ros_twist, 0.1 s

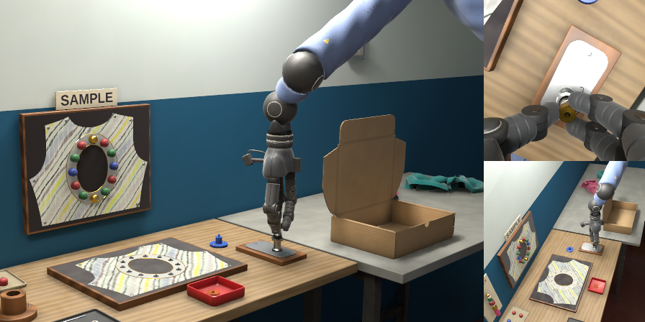R 727 41 84, -1 0 -100, 17 -99 0, 6, tips 0 -15 176, 15 13 178, -15 12 178. Camera 10 1419 526, 50 -84 -19, -86 -51 2

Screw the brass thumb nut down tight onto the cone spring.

twist: {linear: {x: 0.008, y: -0.001, z: 0.001}, angular: {x: -0.03, y: -0.08, z: -1.91}}
gripper: {position: 0.000}
thumb: {thumb_x: 0.000, thumb_y: 0.000, thumb_z: 0.000}
index: {index_x: 0.000, index_y: 0.000, index_z: 0.000}
middle: {middle_x: 0.000, middle_y: 0.000, middle_z: 0.000}
